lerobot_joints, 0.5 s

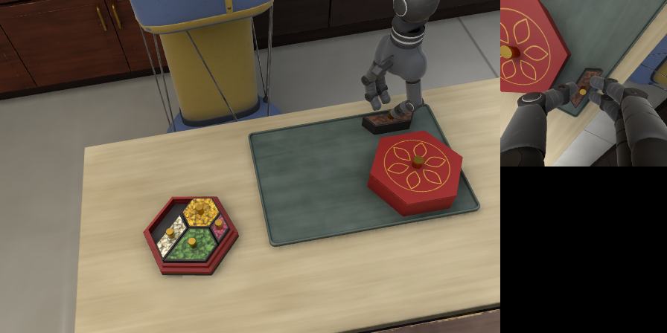R joints 114 -12 -107 92 -68 22 -10, 600 327 895, 1 -2 -100, -90 -43 0, 20, tips 0 -22 177, 15 20 178, -15 21 179. Torso joints 572. Camera 1248 -72 1693, -58 7 -81, 22 97 -7
{"j1.pos": 114.2, "j2.pos": -12.5, "j3.pos": -106.9, "j4.pos": 92.4, "j5.pos": -68.2, "j6.pos": 22.0, "j7.pos": -10.4, "grip.pos": 13, "thumb_x.pos": 0.0, "thumb_y.pos": -22.3, "thumb_z.pos": 176.6, "index_x.pos": 15.2, "index_y.pos": 20.3, "index_z.pos": 177.9, "middle_x.pos": -15.2, "middle_y.pos": 20.8, "middle_z.pos": 178.5, "t1.pos": 572.1}

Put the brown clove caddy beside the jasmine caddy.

{"j1.pos": 112.6, "j2.pos": -12.7, "j3.pos": -106.5, "j4.pos": 91.4, "j5.pos": -67.5, "j6.pos": 21.8, "j7.pos": -8.8, "grip.pos": 13, "thumb_x.pos": 0.0, "thumb_y.pos": -22.9, "thumb_z.pos": 177.0, "index_x.pos": 15.2, "index_y.pos": 20.4, "index_z.pos": 177.8, "middle_x.pos": -15.2, "middle_y.pos": 21.6, "middle_z.pos": 178.5, "t1.pos": 572.1}
